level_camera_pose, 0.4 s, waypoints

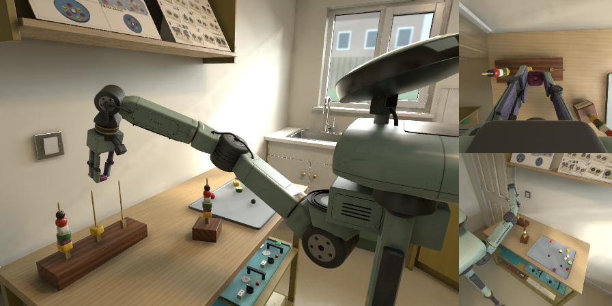R -397 291 806, -30 93 20, 55 0 83, 29. Base. Camera 574, 0 27 96, 100 -1 0
R401573452470593520555500583029 B500500500

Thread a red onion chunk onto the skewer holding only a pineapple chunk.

R395573447468593519551500586027
